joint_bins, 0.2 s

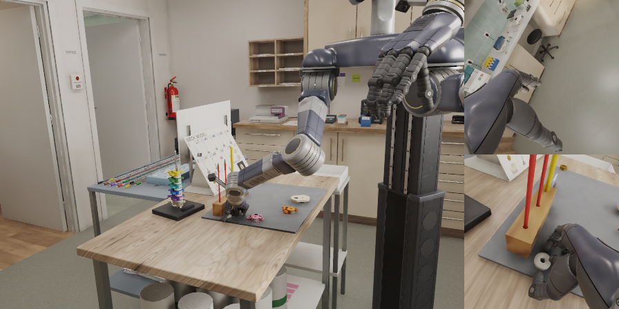R joints -40 53 122 83 -101 -40 117, 334 -433 4, 27 -31 -91, -76 -65 0, 24, tips 16 20 106, 17 74 107, 6 44 74, -10 40 66, -21 39 60. L joints 90 93 -40 107 96 -102 19, 363 381 499, 0 0 -100, -100 0 0, 96, tips 15 12 123, 21 -106 124, 4 -106 125, -13 -107 122, -28 -104 102. Torso joints 737. Base. Camera 831 805 565, -38 -90 -23, -92 40 -4

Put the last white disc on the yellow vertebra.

128 128 128 128 128 128 128 64 128 129 128 128 126 129 128 128 128 128 128 128 128 128 128 128 128 128 128 128 128 128 255 128 128 128 128 128 128 128 128 128 128 128 128 128 128 128 128 128 128 128
